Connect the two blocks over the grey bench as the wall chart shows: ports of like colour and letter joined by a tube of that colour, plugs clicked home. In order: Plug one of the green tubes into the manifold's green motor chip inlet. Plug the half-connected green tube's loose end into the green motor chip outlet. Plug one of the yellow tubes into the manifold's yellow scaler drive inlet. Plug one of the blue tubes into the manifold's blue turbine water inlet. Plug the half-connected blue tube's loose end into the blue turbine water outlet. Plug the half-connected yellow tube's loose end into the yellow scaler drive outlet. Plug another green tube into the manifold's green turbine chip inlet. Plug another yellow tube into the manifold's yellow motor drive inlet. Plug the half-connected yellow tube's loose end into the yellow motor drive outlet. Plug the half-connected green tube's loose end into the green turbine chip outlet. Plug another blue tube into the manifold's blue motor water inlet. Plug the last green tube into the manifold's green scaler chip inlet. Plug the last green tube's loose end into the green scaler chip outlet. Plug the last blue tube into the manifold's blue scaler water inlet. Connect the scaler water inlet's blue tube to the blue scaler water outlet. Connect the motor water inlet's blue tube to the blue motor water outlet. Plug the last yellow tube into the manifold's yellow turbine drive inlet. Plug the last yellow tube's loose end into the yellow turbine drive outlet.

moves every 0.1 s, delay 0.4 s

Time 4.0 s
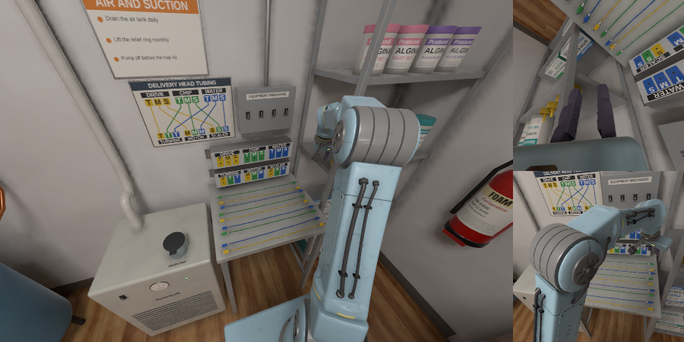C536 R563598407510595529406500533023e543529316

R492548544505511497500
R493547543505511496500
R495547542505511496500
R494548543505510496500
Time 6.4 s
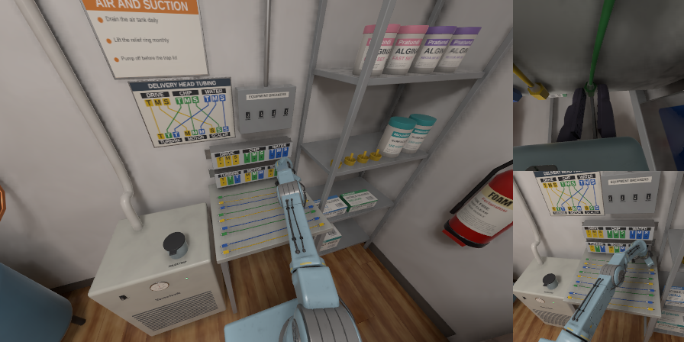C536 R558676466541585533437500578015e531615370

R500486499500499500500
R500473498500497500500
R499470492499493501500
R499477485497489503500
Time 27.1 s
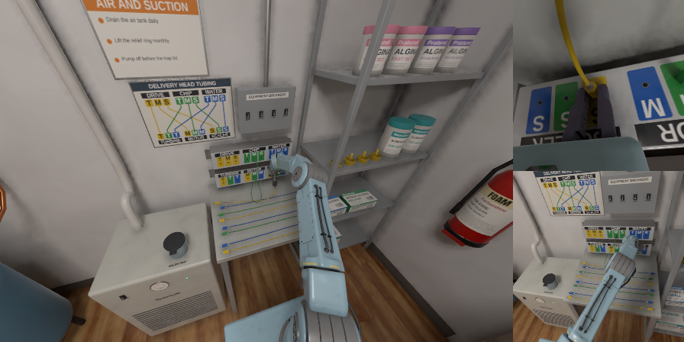C536 R521663465486586549404500473013e544590366

hold
hold
hold
hold
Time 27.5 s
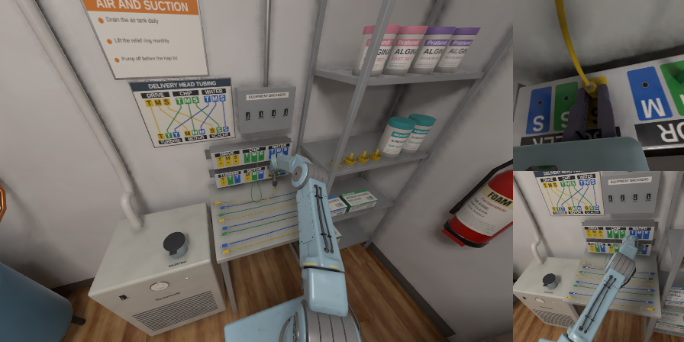C536 R521663465486586549404500473013e544590366

hold
hold
hold
hold
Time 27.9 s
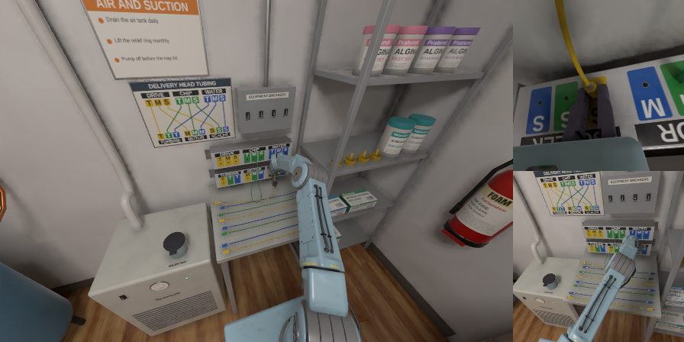C536 R521663465486586549404500473013e544590366

R499500504
R500501502502499501510
R500501501502500501509
hold
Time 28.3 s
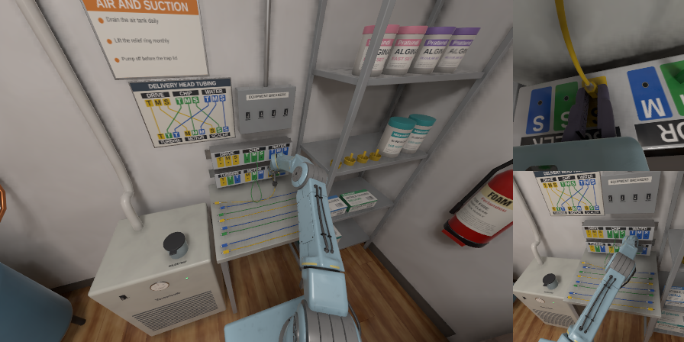C536 R521663465486586549404500473013e544590366

hold
R501498499
R501488491500499500500
R500477480499498499500
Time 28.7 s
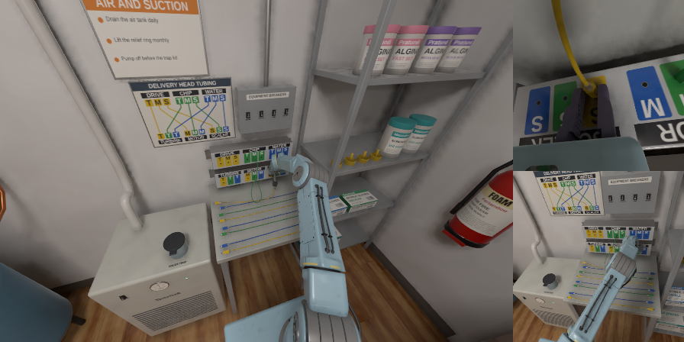C536 R521663464485585551404500473024e544590365

R498474464497495498500
R495479452494490498500e517456477
R494481443492487498500e520459475
R493482440492486497500e516460473
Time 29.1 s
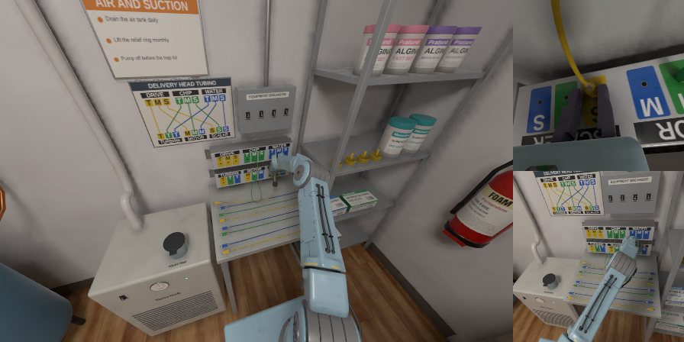C536 R521662463485585551404500472023e545587364

R491483437492486496500e512462472
R492483437491485495500
R491485439492484495500
R486487441493482496500
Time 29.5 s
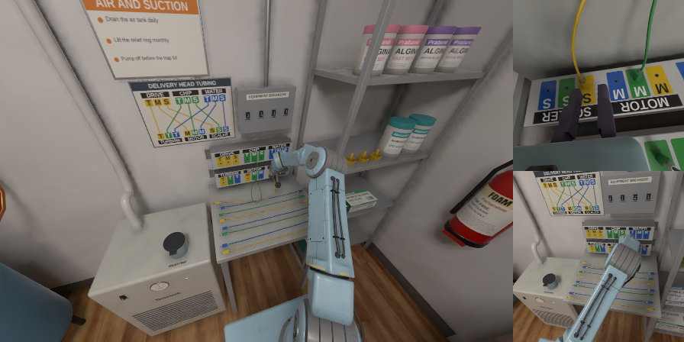C536 R519652444482589543408500461023e551568354

R472497448496477498500
R459508459500472500500
R449518474502470504500
R445523486503470507500
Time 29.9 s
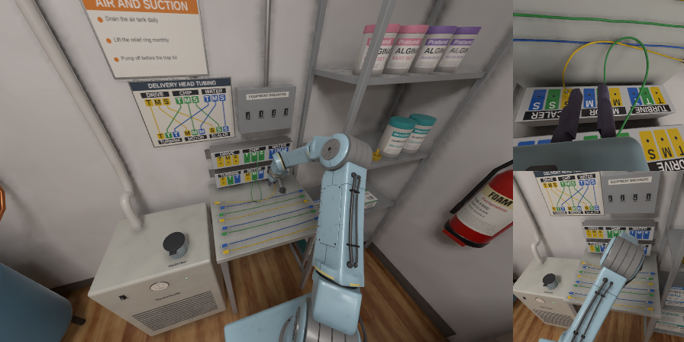C536 R515644414480594527421501439023e555549339

R445526493503470508500
R443526493503470509500
R444526493502470509500
R445526496501471510500
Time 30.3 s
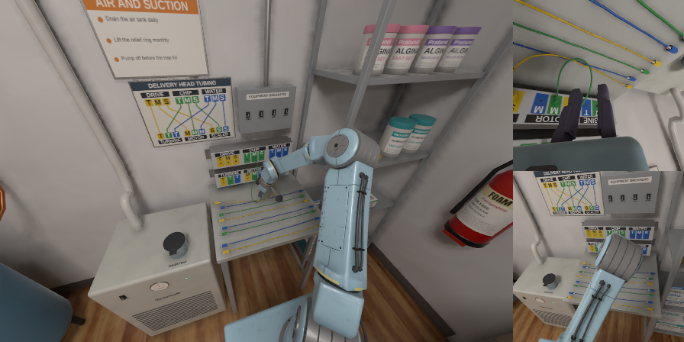C536 R499647400472594518447500415023e555550340

R451525508500474508500
R460522521500477506500
R473517528500484504500
R486511527499492502500
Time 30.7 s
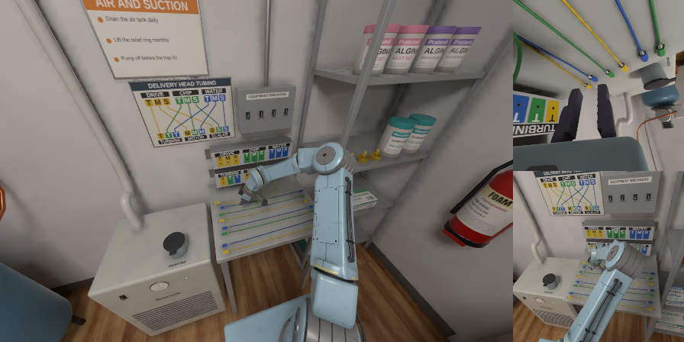C536 R475658397455589505489500401023e553568354

R496504517500497500500
hold
hold
R500500500
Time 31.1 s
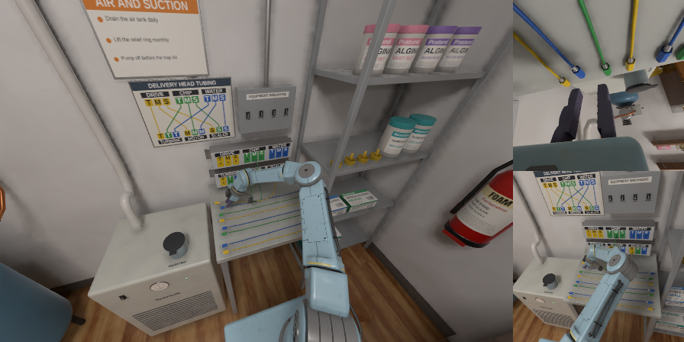C536 R458668405448585487524500403023e543595366

R498502500
R492510498500499500500e495511503
R486519495500497500500
R487522495
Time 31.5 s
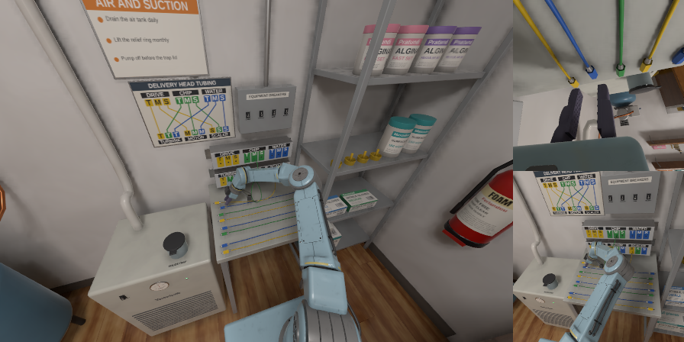C536 R457668408449585486526500403023e542596367

R492518497500499500478
R497510500
R499504500
hold
